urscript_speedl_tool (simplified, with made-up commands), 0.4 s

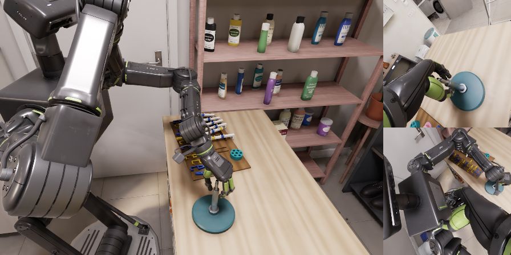R -247 231 542, -82 57 12, 51 60 62, 49, tips 15 15 124, 21 79 125, 4 79 125, -12 80 122, -27 82 110. L 92 628 518, 1 100 1, -85 0 53, 27, tips 15 -26 124, 23 -68 126, 6 -68 126, -10 -40 66, -21 -40 59. Base. Camera 759, 1 59 81, 100 -2 0

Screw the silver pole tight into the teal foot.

right: speedl(in_tool([-0.002, -0.002, 0.000, 0.00, 0.00, 0.00]), a=5)
right: rq_move(123)
right: set_thumb([0.000, 0.000, 0.000])
right: set_index([0.000, 0.000, 0.000])
right: set_middle([0.000, 0.000, 0.000])
right: set_ring([0.000, 0.000, 0.000])
right: set_little([0.000, 0.000, 0.000])
left: speedl(in_tool([0.002, 0.000, -0.001, -0.02, 0.01, -2.05]), a=5)
left: rq_move(182)
left: set_thumb([0.000, 0.000, 0.000])
left: set_index([0.000, 0.000, 0.000])
left: set_middle([0.000, 0.000, 0.000])
left: set_ring([0.000, 0.000, 0.000])
left: set_little([0.001, 0.003, 0.003])
set_base([0.000, 0.000, 0.000])
